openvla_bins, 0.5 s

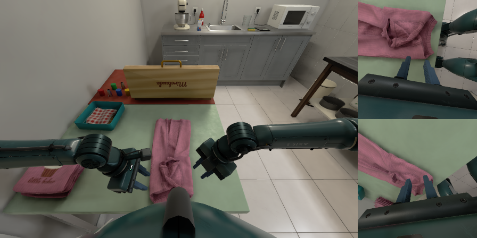R 75 179 481, -37 64 67, 61 71 -34, 30. L -112 202 454, 37 63 69, -7 75 -65, 33. Base. Head 0 43. Camera 1348, 0 -73 -68

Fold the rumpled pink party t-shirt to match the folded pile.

112 157 112 103 150 158 87 136 147 127 143 177 169 83 128 128 128 128 128
